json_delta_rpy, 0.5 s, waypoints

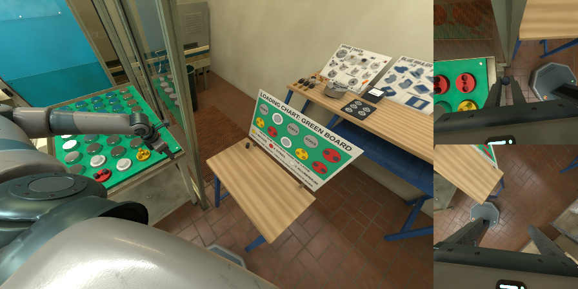R 333 -359 484, 0 0 -100, 0 -100 0, 128. L 444 451 125, 24 -11 -97, -41 -91 0, 23. Base. Head 25 50. Camera 123 33 763, 58 27 -77, 42 -91 0

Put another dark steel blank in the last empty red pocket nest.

{"right": {"position": {"x": 0.0, "y": 0.3, "z": 0.1}}, "left": {"position": {"x": 83.2, "y": 132.3, "z": -12.8}, "rotation": {"roll": 0.5, "pitch": -0.2, "yaw": 0.6}, "grip": 0.00}, "base": {"forward": -0.2, "left": -0.1, "turn_left": 0.0}}
